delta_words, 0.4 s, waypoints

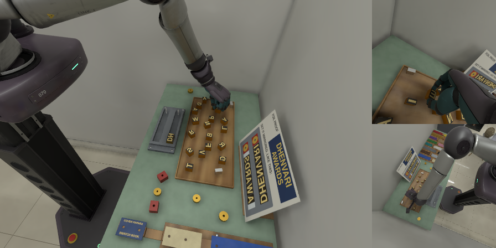R 148 559 617, 0 100 0, 92 0 -39, 10, tips 15 30 124, 16 66 125, 6 43 69, -10 40 61, -21 40 55. Base. Camera 610, 1 73 68, 100 -1 0

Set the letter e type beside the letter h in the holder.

R left 58 up 26 near 36 ccw 4 close 10t501506499i501494499m500501496r500501497l500500498
